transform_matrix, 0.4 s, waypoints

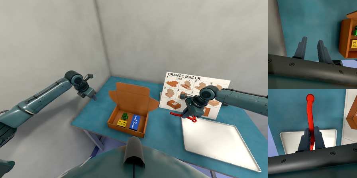R 421 -315 129, 2 20 -98, 99 -13 -1, 11. L 530 281 173, 25 -7 -97, -51 -86 -7, 28. Base. Head 0 42. Camera 113 0 629, 74 0 -67, 0 -100 0
right matrix: 0.132 0.991 0.022 0.421 0.970 -0.134 0.204 -0.315 0.205 -0.006 -0.979 0.129; gripper: 0.011
left matrix: 0.825 -0.508 0.247 0.530 -0.507 -0.859 -0.073 0.281 0.249 -0.065 -0.966 0.173; gripper: 0.028
base: 0.000 0.000 0.000
head: 0.001 0.732

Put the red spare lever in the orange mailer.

right matrix: 0.173 0.984 0.033 0.383 0.963 -0.176 0.205 -0.151 0.208 -0.003 -0.978 0.127; gripper: 0.000
left matrix: 0.825 -0.508 0.248 0.530 -0.507 -0.859 -0.073 0.281 0.250 -0.065 -0.966 0.173
head: 0.003 0.731
